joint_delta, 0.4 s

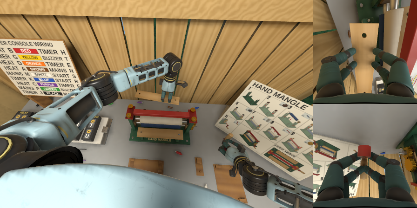R joints 23 82 -87 129 -25 -50 17, 361 -300 930, 72 0 -70, 0 100 0, 9, tips 18 -14 129, 19 11 129, -19 2 129, -19 -7 127. L joints 66 11 -73 61 68 -93 49, 525 54 1003, -11 1 -99, -99 -2 11, 35, tips 19 24 129, 19 -27 130, -19 -27 130, -19 24 129. Torso joints 859. Base. Camera 120 16 1548, 53 13 -84, 24 -97 0

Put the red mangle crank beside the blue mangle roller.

R499500500501498500501491t500530482i501459465m500463463r500536469 L466360496241463613488485t500476490i500542478m500542478r500460478
